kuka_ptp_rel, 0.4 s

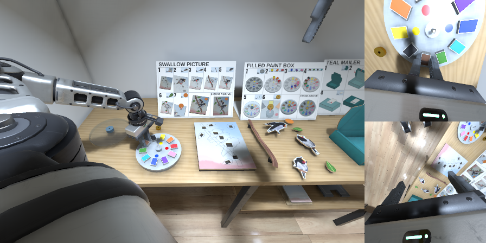R joints 147 -4 -121 60 -26 98 -129, 403 29 475, 0 0 -100, 0 100 0, 110. L joints 79 98 -108 114 -101 61 -54, 283 456 41, 4 -1 -100, -95 -30 -3, 21. Torso joints 430. Base. Head 44 41. Camera 101 58 511, 54 52 -66, 70 -72 0

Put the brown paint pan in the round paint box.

R: PTP_REL {A1 -0.05, A2 -0.01, A3 -0.02, A4 -0.05, A5 -0.01, A6 0.01, A7 -0.04}
L: PTP_REL {A1 -0.26, A2 -1.70, A3 0.06, A4 -1.13, A5 0.34, A6 1.39, A7 0.53}
L: GRIP(0.0)
